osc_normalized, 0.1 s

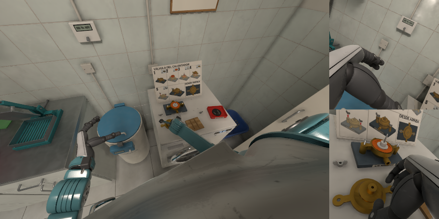R 429 -261 53, 27 16 -95, 55 -83 2, 24, tips 17 20 107, 17 74 107, 6 43 74. L 388 79 334, 54 -77 -33, -84 -54 -12, 96, tips 15 12 123, 21 -106 124, 4 -106 125. Base. Camera 86 -33 725, 56 -27 -78, -44 -90 0

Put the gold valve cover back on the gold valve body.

[0.048, -0.003, -0.037, 0.000, -0.001, -0.014, 0.50, 0.000, 0.000, 0.000, 0.000, 0.000, 0.000, 0.000, 0.000, 0.000, 0.000, 0.000, 0.000, 0.000, 0.000, 0.000, -1.00, 0.000, 0.000, 0.000, 0.000, 0.000, 0.000, 0.000, 0.000, 0.000, 0.000, 0.000, 0.000]
